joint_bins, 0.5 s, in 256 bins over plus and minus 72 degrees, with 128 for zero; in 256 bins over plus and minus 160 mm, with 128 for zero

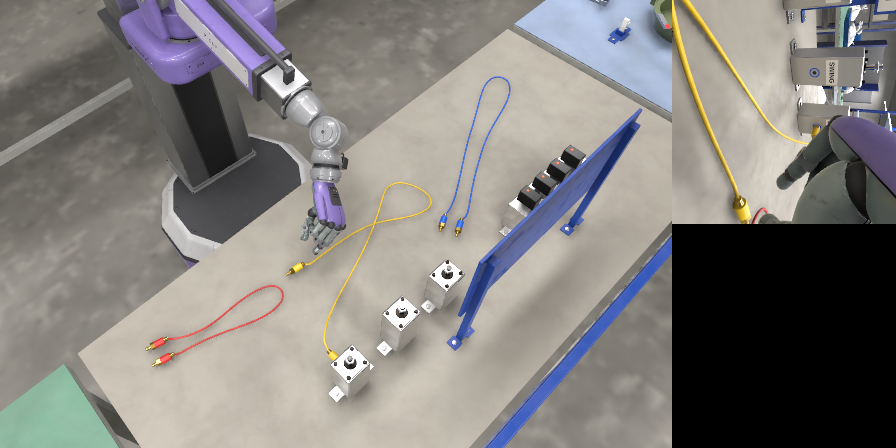R joints -4 77 54 -56 -50 17, 673 -105 61, -4 -72 -69, 100 -4 -2, 10, tips 15 27 122, 15 68 123, 6 36 87, -8 32 78, -18 32 70. Torso joints 633. Base. Camera 1171 -386 1053, -43 30 -85, 63 78 -4

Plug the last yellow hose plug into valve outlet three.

134 122 136 125 135 131 27 128 128 128 128 128 128 128 128 128 128 128 128 128 128 128 128 128 128 128
